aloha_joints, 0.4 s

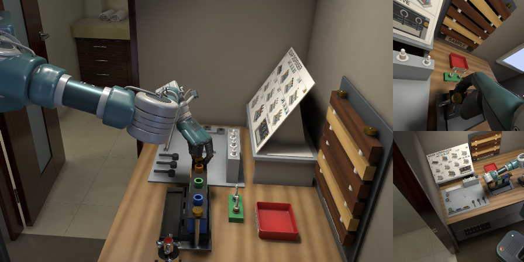R joints 72 31 -94 93 44 -100 127, 565 -136 139, 0 1 -100, 47 -88 0, 20, tips 14 30 124, 24 64 125, 7 66 125, -9 40 60, -21 40 54. Torso joints 857. Base. Camera 124 -987 750, 40 79 -47, 90 -44 2
[1.250, 0.537, -1.643, 1.617, 0.761, -1.740, 2.217, 0.21, 0.014, 0.030, 0.124, 0.024, 0.064, 0.125, 0.007, 0.066, 0.125, -0.009, 0.040, 0.060, -0.021, 0.040, 0.054, 0.857, 0.000, 0.000, 0.000]

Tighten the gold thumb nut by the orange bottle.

[1.223, 0.474, -1.586, 1.516, 0.816, -1.858, 2.356, 0.28, 0.014, 0.025, 0.124, 0.024, 0.069, 0.125, 0.007, 0.071, 0.125, -0.009, 0.040, 0.062, -0.021, 0.040, 0.055, 0.857, 0.000, 0.000, 0.000]
